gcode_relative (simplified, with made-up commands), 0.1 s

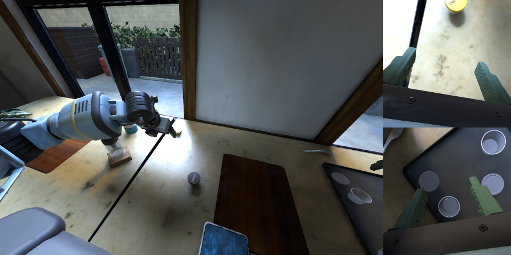R 612 -511 134, 39 -20 -90, -43 -90 1, 63. L 579 262 130, 49 1 -87, 1 -100 -1, 87. Base. Head 17 39. Camera 219 25 497, 74 23 -63, 29 -96 0

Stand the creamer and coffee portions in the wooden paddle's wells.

T2 G91 G1 X16.6 Y0.7 Z-6.4 A-0.1 B0.2 C0.0 S67.6
